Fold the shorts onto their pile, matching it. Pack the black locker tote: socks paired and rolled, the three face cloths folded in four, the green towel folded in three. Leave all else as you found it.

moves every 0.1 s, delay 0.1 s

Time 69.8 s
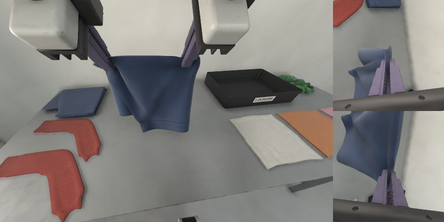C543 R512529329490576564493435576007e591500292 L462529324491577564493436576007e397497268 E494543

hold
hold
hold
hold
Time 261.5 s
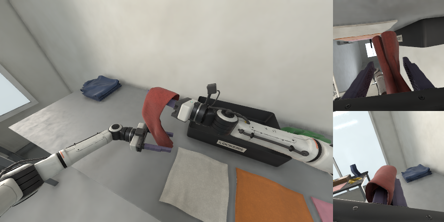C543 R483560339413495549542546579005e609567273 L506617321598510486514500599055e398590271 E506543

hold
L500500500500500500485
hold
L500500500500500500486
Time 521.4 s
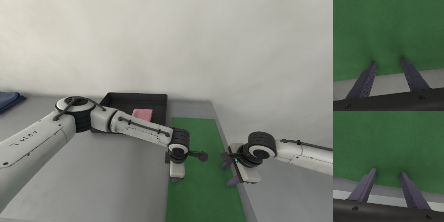C543 R569642294500600500506500600059e628554253 L509642297500600500494500400060e437556306 E506543

R501502503 L500502503500500500490
R501502504 L500502504
R501502504 L500502504
R501502504 L500502504500499500490
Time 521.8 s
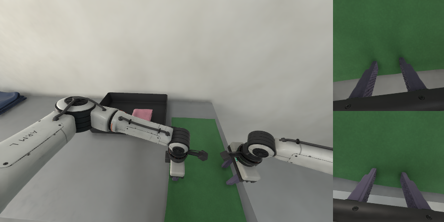C543 R569642295500600500506500600059e628554254 L510642298500600500494500400050e437556307 E506543

R500502504500500500490 L500502504500499500490
R500502503500500500490 L499502504500500500490
R501502504500500500490 L499502505
R501502503500500500490 L499502505
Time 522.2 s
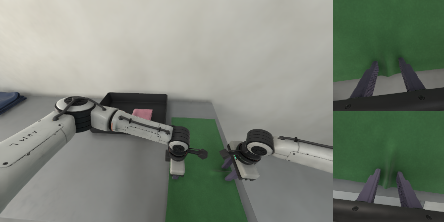C543 R569642297500600500506500600038e628554254 L510642300500600500494500400044e437556307 E506543

R501502504500500500490 L500502504500500500490
R501502503500500500490 L500502504500500500490
R501502503 L500502503500500500490
R501502503500500500490 L500502504500500500490
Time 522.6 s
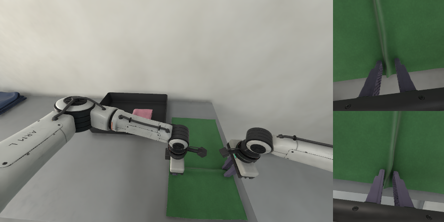C543 R569642298500600500506500600020e627554255 L510642301500600500494500400021e437556307 E506543

R501502504500500500490 L500502504500500500490
R500502504500500500495 L500502504500500500490
R500502504500500500495 L500502505500500500494
R501502505 L500502506500499500495
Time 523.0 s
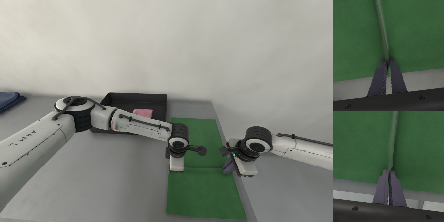C543 R569642299500600500506500600005e627554255 L510642302500600500494500400011e437556307 E506543

R501502504
hold
R501502501500500500490 L500502502
L500502502501500500490
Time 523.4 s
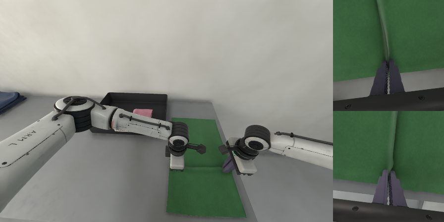C543 R569642300499600500506500600004e627554256 L510642303500600500494500400005e437556307 E506543

hold
hold
R501500502 L500500502
R501497503 L500497503
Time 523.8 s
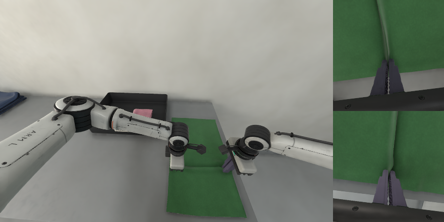C543 R569642300499600500506500600004e627554256 L510642304501600500494500400004e437556307 E506543

R500492504 L500493504
R500488505500499500500 L500488505e500490502
R500485507 L500485506
R501484508 L500484508
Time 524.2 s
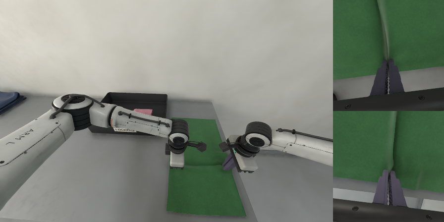C543 R569639302499600500506500600004e627553256 L510639305501600500494501400004e437553307 E506543

R501483508 L500483508500499501500
R500483509 L501482509
R500483510 L501482510
R501482513 L501482512
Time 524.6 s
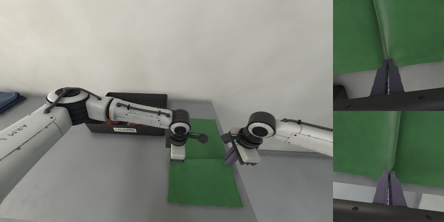C543 R569631306499600500505500600004e626550258 L510631309500600500495500400004e436548308 E506543

R501480515 L501481515
R501479517 L501479518
R501478519e494490511 L501478519
R501478520e493490512 L501478520
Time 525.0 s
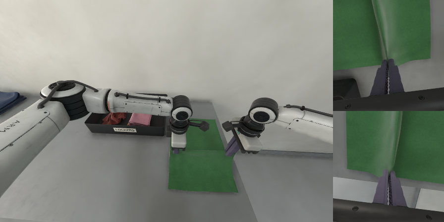C543 R570623312499600500505500600004e625548261 L510623315500600500495500400004e436545308 E506543

R501478520e493489512 L501478521
R501479520e493493511 L501480520
R501481520e493494510 L501481520
R501483518 L501483519
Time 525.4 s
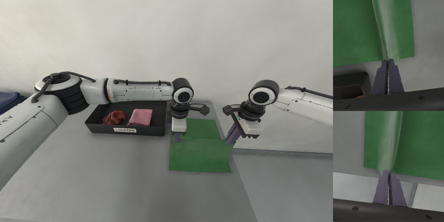C543 R570612322499600500505500600004e621544267 L511613325500600500495500400004e438539308 E506543

R501484517501499499500 L501485518
R501486517 L501485517
R501486518 L501486517
R501486518 L501487517
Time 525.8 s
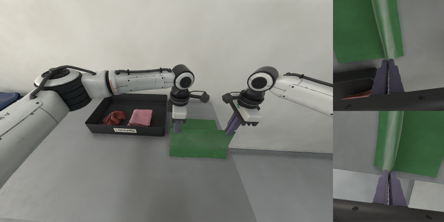C543 R571606330500600500505500600004e617541272 L511606333500600500495500400004e441537308 E506543

R501488516 L501488516
R501490513 L501489514
R501492510 L501492510
R500495507500500500500 L500495507
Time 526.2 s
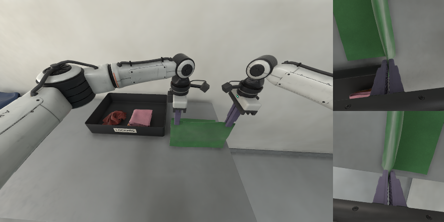C543 R571601336500600501505499600004e614540275 L511601339500600500495500400004e443535308 E506543

R500498503
hold
hold
hold
